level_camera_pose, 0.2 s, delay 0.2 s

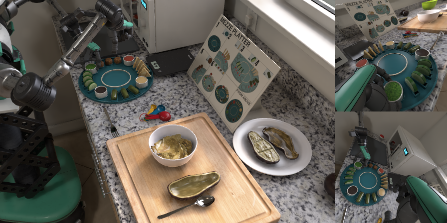R -178 684 1087, 0 100 0, 12 0 99, 29, tips 16 16 107, 16 78 108, 6 43 75, -10 41 66, -21 39 59. L -347 938 1328, -5 91 -42, -99 2 14, 30, tips 16 -14 125, 16 -75 125, 7 -45 63, -10 -43 56, -22 -42 51. Base. Camera 973, 0 67 74, 100 0 0
R455671522500600500512500599029t500500500i500500500m500500500r500500500l500500500 L413735582495591458401502514030t500500500i500500500m500500500r500500500l500500500 B500500500

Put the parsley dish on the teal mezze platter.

Rt500501500r500500499 L414735582495591458401502514015t501484498i501515497m500501501r500501500
